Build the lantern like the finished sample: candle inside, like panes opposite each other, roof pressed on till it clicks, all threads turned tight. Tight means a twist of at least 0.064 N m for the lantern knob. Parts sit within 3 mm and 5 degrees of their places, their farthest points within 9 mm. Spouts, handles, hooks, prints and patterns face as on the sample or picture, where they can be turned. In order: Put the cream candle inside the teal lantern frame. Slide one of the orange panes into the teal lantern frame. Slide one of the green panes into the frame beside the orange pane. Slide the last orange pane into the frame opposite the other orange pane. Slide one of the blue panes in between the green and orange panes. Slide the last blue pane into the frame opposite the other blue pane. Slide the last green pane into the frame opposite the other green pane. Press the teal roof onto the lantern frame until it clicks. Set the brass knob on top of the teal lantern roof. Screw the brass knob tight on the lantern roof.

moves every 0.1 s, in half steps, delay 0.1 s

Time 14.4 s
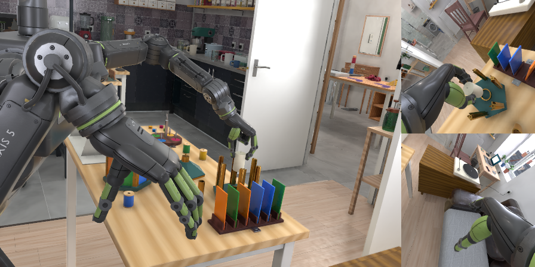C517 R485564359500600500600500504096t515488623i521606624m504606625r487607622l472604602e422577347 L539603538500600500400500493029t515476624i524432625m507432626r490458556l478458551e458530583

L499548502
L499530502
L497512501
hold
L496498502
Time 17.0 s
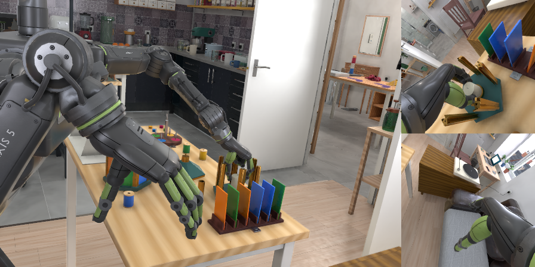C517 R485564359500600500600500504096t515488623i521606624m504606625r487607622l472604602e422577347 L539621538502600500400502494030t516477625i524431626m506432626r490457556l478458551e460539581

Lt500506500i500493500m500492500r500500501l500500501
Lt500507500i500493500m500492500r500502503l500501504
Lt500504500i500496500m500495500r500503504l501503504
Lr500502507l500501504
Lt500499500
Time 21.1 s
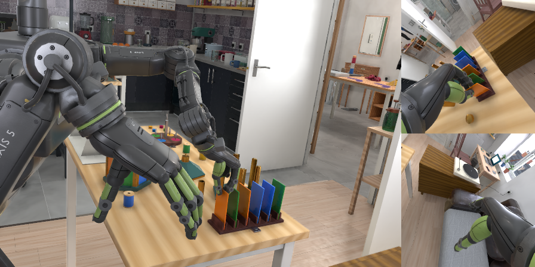C517 R485564359500600500600500504096t515488623i521606624m504606625r487607622l472604602e422577347 L523610485500600500412500452002t515462625i523445625m506446626r490460566l479461560e482534543

L499492502t500498500i500501500m500502499
L499478502t501491497i499502498m500505497r500500499l500500499
L498458503t502484495i499504498m500508497r500500497l500500497
L500428504t502481493i499507497m499509496l501500497e493454512
L503404511r500500497e489442514
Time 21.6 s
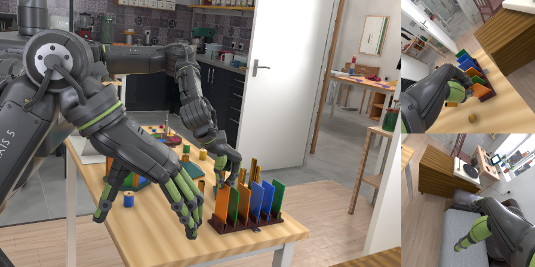C517 R485564359500600500600500504096t515488623i521606624m504606625r487607622l472604602e422577347 L523604486500600500412500452000t515461624i523446625m507447626r490460565l479461558e481531544

L511390524500506500500i498508497r500500497l501499497e481440530
L520394543500512500500e473446547
L536412570499516497500r500500497e464460565
L550436593499520497500r500500497l500500498e459480576
L558462607501524498500e457498579
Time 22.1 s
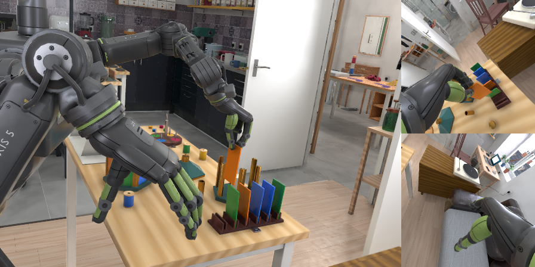C517 R485564359500600500600500504096t515488623i521606624m504606625r487607622l472604602e422577347 L530578497501600500408501461000t515461624i523446625m506447626r490460561l479460555e475517555

L560476611499526497500r500499497l500500498e459510573
L562490612500526496500e461520565
L562496612500526496500e466524554
L559500608500526496500r500499499l500499499e471522543
L555500601500524496500
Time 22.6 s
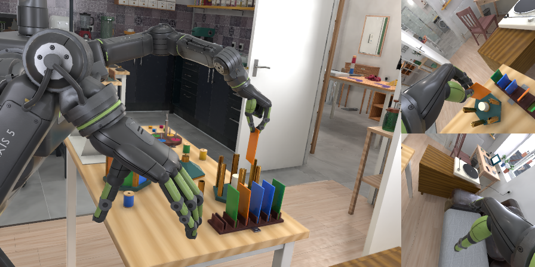C517 R485564359500600500600500504096t515488623i521606624m504606625r487607622l472604602e422577347 L547574527503600500401503483000t515461624i523446625m506447626r490459557l479460552e464520574

L536510567500516496500
L513520532t501483494r499499499l500499499
L502516508501502498500
hold
L497498501
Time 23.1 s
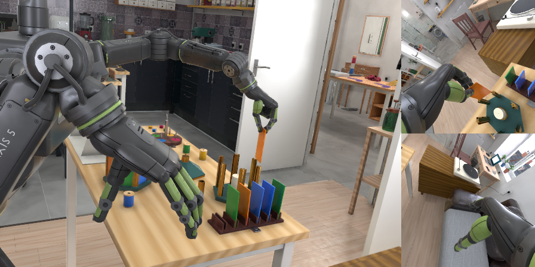C517 R485564359500600500600500504096t515488623i521606624m504606625r487607622l472604602e422578347 L554578539505600500400505493000t515461624i523446625m506447626r490458556l478458551e461525578

hold
hold
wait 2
L497498501500502500500
L497502501501508498500
L496506502504512498500
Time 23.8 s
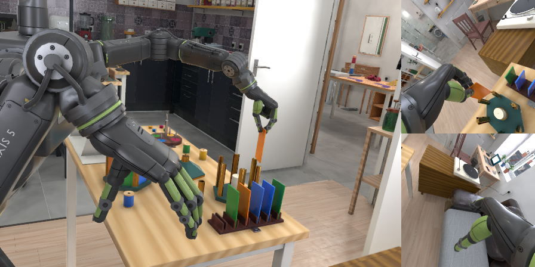C517 R485564359500600500600500504096t515488623i521606624m504606625r487607622l472604602e422578347 L554578539505600500400505494000t515460624i523446625m506447626r490458556l478458551e461525578

L496508502
L496510502500504500500
L497510501
L497510501
L497508501
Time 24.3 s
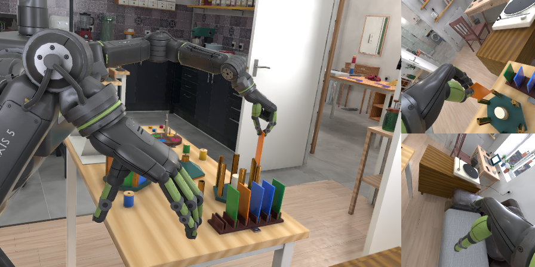C517 R485564359500600500600500504096t515488623i521606624m504606625r487607622l472604602e422577347 L554581539506600501400506500000t515460624i523446625m506447626r490458556l478458551e461526579

L497508501
hold
hold
hold
L497514501
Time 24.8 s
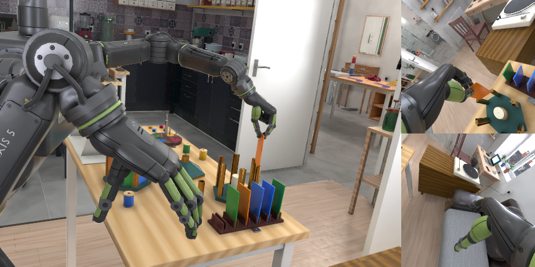C517 R485564359500600500600500504096t515488623i521606624m504606625r487607622l472604602e422577347 L554582539506600501400506500000t515460624i523446625m506447626r490458556l478458551e461527579

L497532501
L499556502t500483493i498509496r500499499
L499572502e508528495
L498580503e509530494
L498574503e510530492
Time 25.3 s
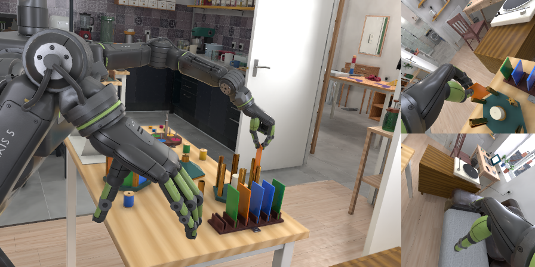C517 R485564359500600500600500504096t515488623i521606624m504606625r487607622l472604602e422577347 L554594539506600501400506500000t514461624i523446625m506447626r490457556l478458551e462532579

L496558502
L497538501t500487495i499506498m500506497
L497520501t500496499i500502499m500502499
L497508501t500501500i500499500m500499500
Lt500503500i500497500m500497500
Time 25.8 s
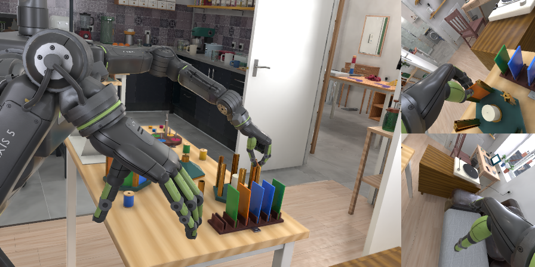C517 R485564359500600500600500504096t515488623i521606624m504606625r487607622l472604602e422578347 L554608539506600501400506500000t514461624i523446625m506447626r490457556l478458551e464538577

Lt500505500i500495500m500495500
Lt500507500i500492500m500491500r500502504l500502504
L499500502t500505500i500496500m500494499r500501503l500501503
Lt500502500r500502507l501502506
L497494501r500501504l501500503
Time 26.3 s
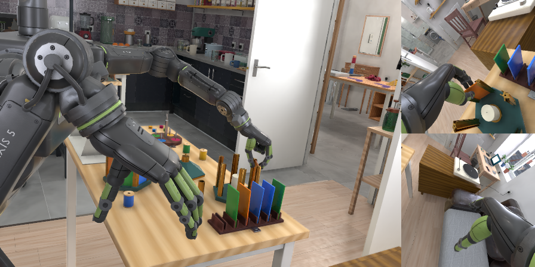C517 R485564359500600500600500504096t515488623i521606624m504606625r487607622l472604602e422578347 L554609539506600501400506500014t514468624i523439625m506439626r490459558l478460553e464538577

L497482501l500500503
L497466501i501500500r500500502l500500502
L493448489500496500500r500500502
L483440470500490500500r500500502
L468458438499482502500r500500502l501500501e512474484
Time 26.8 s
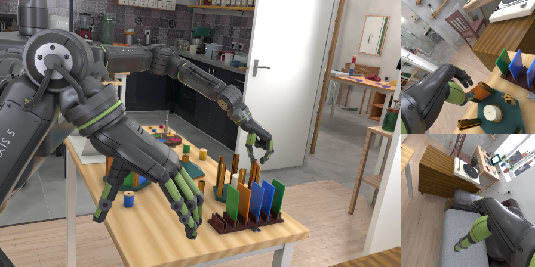C517 R485564359500600500600500504096t515488623i521606624m504606625r487607622l472604602e422578347 L553602538506600501400506499014t514468624i524439625m506438625r490460564l478460558e463535578

L456486408500476504500r500500502e531480463
L450498395500472504500
L450500395500470504500l500501501
L451504398500470504500
L451508398497472505500e546498420
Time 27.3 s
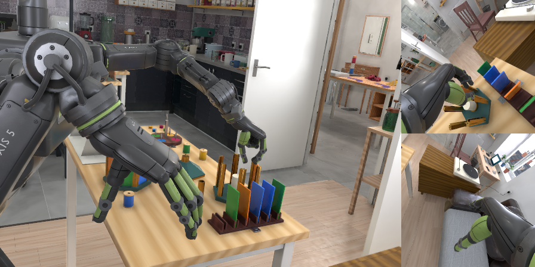C517 R485564359500600500600500504096t515488623i521606624m504606625r487607622l472604602e422577347 L543597515504600501403504477014t514468624i524439625m506438625r490460566l479461559e470531569

L454510405497470505500e541504420
L456514416498472503500e536512421
L471516441499482502500
L481520469
L490510489
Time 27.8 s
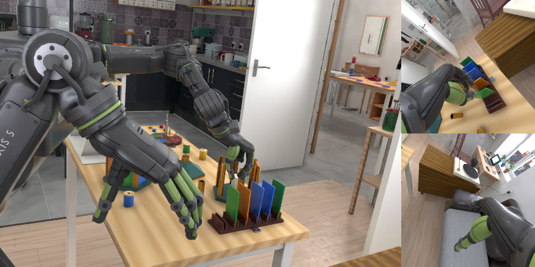C517 R485564359500600500600500504096t515488623i521606624m504606625r487607622l472604602e422578347 L532601491500600500411501454014t514468624i524439625m506438625r490460566l478461560e480533549

hold
hold
hold
L500512500
L502524501
